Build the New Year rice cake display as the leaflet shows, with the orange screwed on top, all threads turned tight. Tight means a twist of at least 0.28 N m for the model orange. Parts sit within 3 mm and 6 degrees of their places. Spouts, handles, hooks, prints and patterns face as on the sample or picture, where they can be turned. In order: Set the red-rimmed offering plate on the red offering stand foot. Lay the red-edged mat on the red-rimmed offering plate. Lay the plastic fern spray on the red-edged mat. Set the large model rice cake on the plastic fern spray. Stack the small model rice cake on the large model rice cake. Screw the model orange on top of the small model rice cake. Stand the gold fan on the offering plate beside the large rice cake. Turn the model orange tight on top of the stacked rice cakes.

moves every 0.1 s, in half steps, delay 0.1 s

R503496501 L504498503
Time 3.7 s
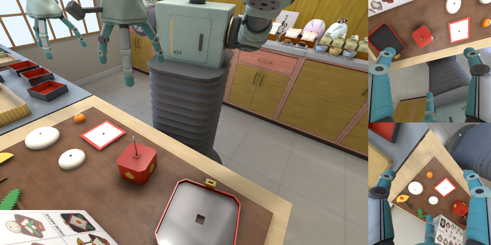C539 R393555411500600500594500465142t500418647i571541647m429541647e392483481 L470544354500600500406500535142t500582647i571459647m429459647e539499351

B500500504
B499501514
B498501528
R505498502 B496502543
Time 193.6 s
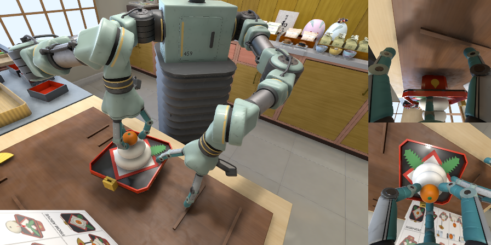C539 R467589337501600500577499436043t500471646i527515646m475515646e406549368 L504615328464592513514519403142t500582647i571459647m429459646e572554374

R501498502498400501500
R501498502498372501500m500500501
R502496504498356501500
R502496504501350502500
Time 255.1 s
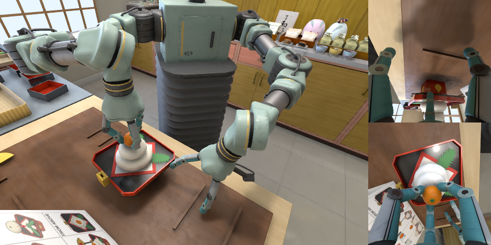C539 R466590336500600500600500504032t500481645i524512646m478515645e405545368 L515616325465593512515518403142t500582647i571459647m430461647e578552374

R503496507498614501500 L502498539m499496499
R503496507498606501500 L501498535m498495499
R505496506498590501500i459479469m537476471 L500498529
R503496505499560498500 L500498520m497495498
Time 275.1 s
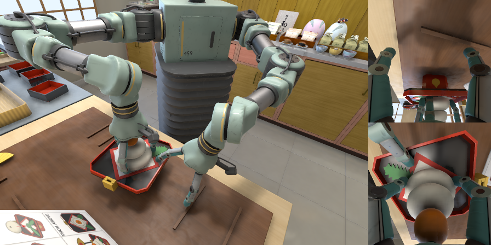C539 R467605337500600500408500461098t500444647i550529646m450529646e405535368 L504615328465593512514519403142t500582647i571459647m428459647e572552373

L499498494
L499498494m501502500
L499496494
L497496495
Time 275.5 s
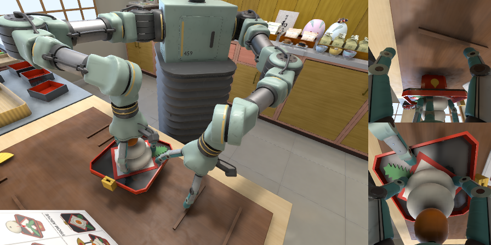C539 R467605337500600500408500461098t500444647i550529646m450529646e405536368 L504615327465593513515519403142t500582647i571459647m429459646e571552373

Lm501502501
L500498500m501502501
hold
hold
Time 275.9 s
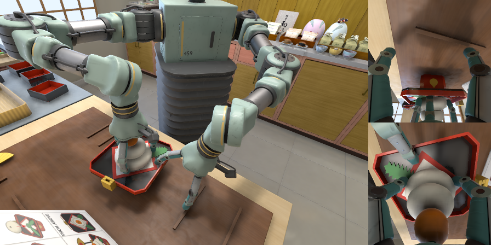C539 R467605337500600500408500461098t500444647i550529646m450529646e405535368 L503615326465593513514519403142t500582647i571459647m429459647e569552373

hold
hold
R502494504 L500496500
L499496498
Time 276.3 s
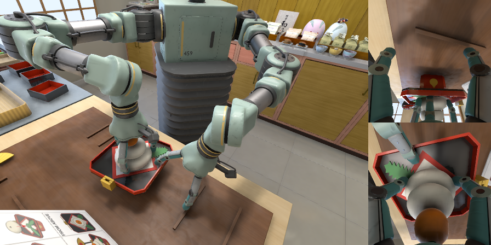C539 R467605337500600500408500461098t500444647i550529646m450529646e405535368 L503615326465593512515519403142t500582647i571459647m429460647e569552373

L497496495m501501501
L497498495
hold
Lm501500500
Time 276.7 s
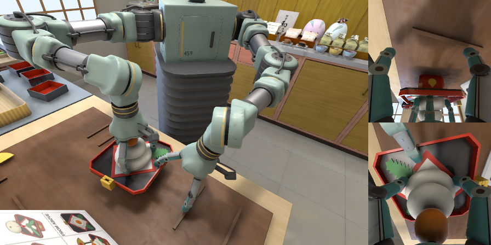C539 R467605337500600500408500461098t500444647i550529646m450529646e405535369 L503614324465593513515519403142t500582647i571459647m429460647e567551373

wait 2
R503496501t500507500i489494500m511495500
Rt500501500i500500501m500500501 L503500505
Rt500498500i501501500m499501500
Rt500497500i502501500m498501500 L503502505
R501494502t500496500i503501500m498501500
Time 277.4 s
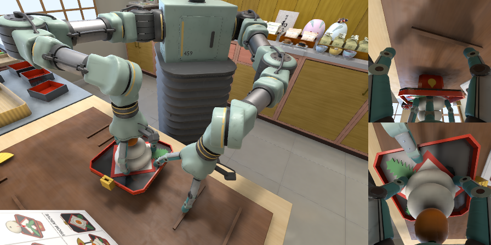C539 R468605337500600499408500461102t500443647i552530647m448530647e405535368 L503615324465593512515519403142t500582647i571459647m429459646e567552373

R502490504t500495500i503502500m497502500 Lm501500501
R500480504i502501500 Lm501500501
R500470504m499501500
R501460502
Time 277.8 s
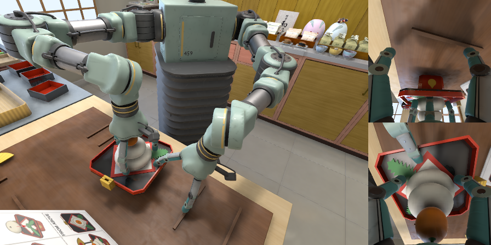C539 R468604337500600499408500461109t500438647i554531647m445532647e405535368 L503615324464593513515519403142t500582647i571459647m428459646e567552373

R501456502 Lm502501501
R502464504 Lm503501501
R502480504
hold
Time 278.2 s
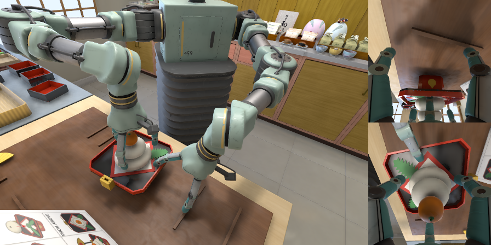C539 R467598337500600499408500461110t500438647i554531647m445532647e405532369 L503615324464593513515519403142t500582647i571459647m428459646e567552373

Lm503501501
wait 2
Lm504501501
R502488504500492500500t500506500i496498500m504498500
R501472502500478500500
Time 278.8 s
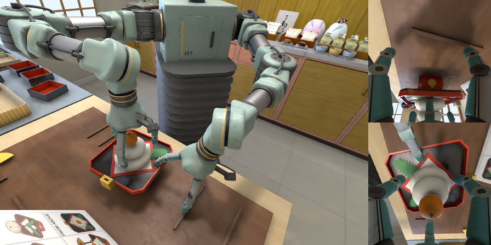C539 R467597337500600499408500461110t500438647i554531647m445532647e405531369 L503615324464593513515519403142t500582647i571459647m428459646e567552373

R501460502500456500500m504498500
R501456502501434502500i496498500m504497500 Lm504502502
R501462502501414502500i496498500m504497500
R501470502501398502500t500501500i496498500m504497500
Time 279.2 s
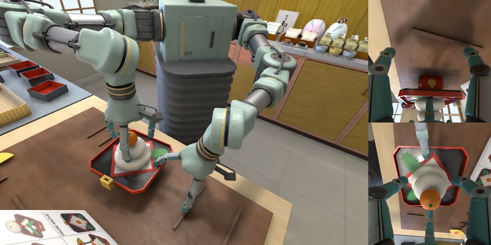C539 R467592337500600500421500439099t500443647i550529647m450529647e405528370 L503615324465593513515519403142t500582647i571459647m428458646e567552373

R499480503501390502500t500502500i496498500m504498500 Lm504502502
R501486502500386500500t500503500i496498500m504498500
R502492504500388500500t500503500i496498500m504498500
R502496504500392500500t500503500i496497500m504498500
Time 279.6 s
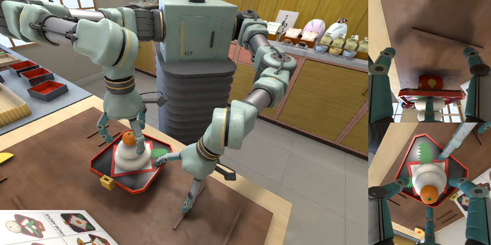C539 R467589337500600500469500405090t500446647i545526647m455526647e405524370 L503615324465593513515519403142t500582647i571459647m428458646e567552373

R502498504500400500500t500503500i496497500m504498500 Lm505503502
R501498502500412500500t500504500i496497500m504498500
R501498502500428500500t500505500i496498500m504497500 Lm505503503
R501496502498448501500t500505500i496498500m504497500
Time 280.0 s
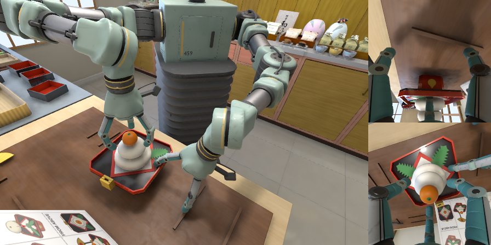C539 R467589337500600500523500403081t500450647i541523647m459524647e405522370 L503615324464593513515519403142t500582647i571459647m429459646e567552373

R503496501498466501500t500505500i496498500m504497500
Rt500505500i496497500m504498500 Lm505503502
Rt500505500i495497500m505498500
Rt500505500i495497500m505498500
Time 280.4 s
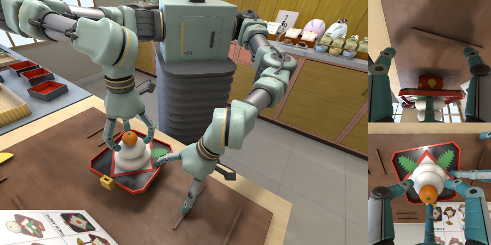C539 R467589337500600499542499409069t500456647i536521647m463521647e405521371 L503615324464593513515519403142t500582647i571459647m429459647e567552373

Rt500505500i495497500m505497500 Lm505503502
Rt500505500i495497500m505497500
Rt500505500i495497500m505497500
Rt500505500i495497500m505497500
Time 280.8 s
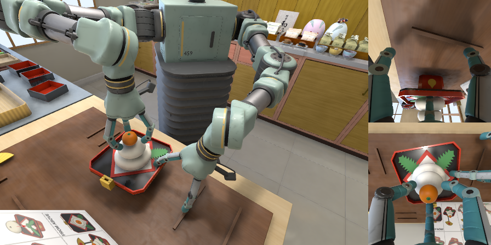C539 R467589337500600499542499409057t500462647i531517647m469518647e406521370 L503615324464593513515519403142t500582647i571459647m429459647e567552373

Rt500505500i495497500m505497500
Rt500505500i495497500m505497500
Rt500505500i495497500m505497500
Rt500505500i495497500m505497500
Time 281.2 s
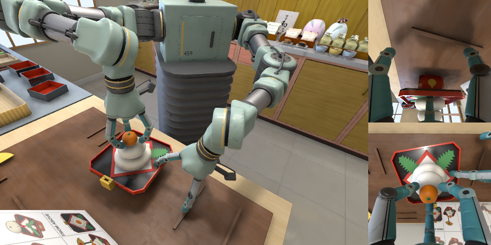C539 R467589337500600499542499409044t500468647i525514647m475515647e406521370 L503615324464593513515519403142t500582647i571459647m429459647e567552373

Rt500505500i495497500m501500500 Lm505503501
Rt500505500i495497500
Rt500506498i492496496m509495496
Rt500516493i479488488m524486488
Rt500525488i469482479m533480479
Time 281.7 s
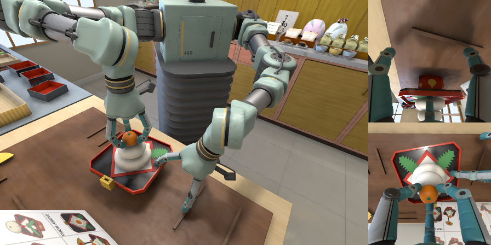C539 R467589337500600499542499409036t500473647i520512647m477514647e406521370 L503615324464593513515519403142t500582647i571459647m429459646e567552373

R502496504
Rt500524488 Lm504503502
L502492504m504503503
R502496504500504500500 L504486505
R502498504500528500500 L507476506
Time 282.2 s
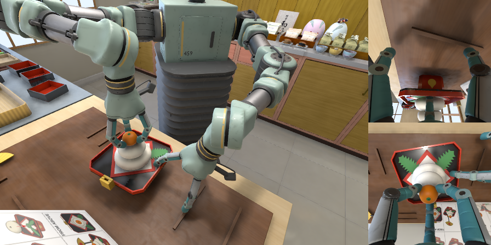C539 R467589337500600499542499409033t500474646i519511646m478513646e406521370 L503615324465593513515519403142t500582647i571459647m429459647e567552373

R501498502500560500500 L512470508m503502502
R501498502500598500500 L521470512
R501498502500624500500 L535476519m498499499
R501498502499640498500 L549486526m497498498
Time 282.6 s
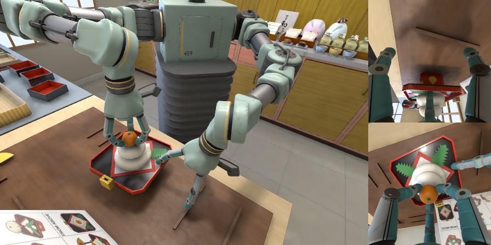C539 R467589337500600499509499400033t500474646i520511646m478514646e405522370 L505611325465593512515518403142t500582647i571459647m433462649e569549373

R503498501499646498500 L558494530
R501498502499648498500t500527486i466482476m534478476 L553504528
R501498502499648498500t500525487i468483478m532479478 L543512526m499499499
R501498502499648498500t500528485i465481474m536477474 L527520520
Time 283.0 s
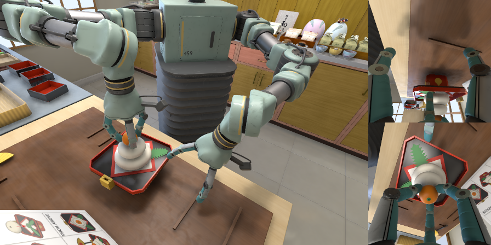C539 R467589337500600499434499425033t500475646i519511646m478514646e405525370 L513610329465593512515518403142t500582647i571459647m430460647e581549374

R501498502499648498500t500531482i462479469m539475469 L517524517
R501500502499648498500t500532481i461478467m540474467 L506520513
R501498502499648498500 L498516510
R501498502499648498500 L494508507
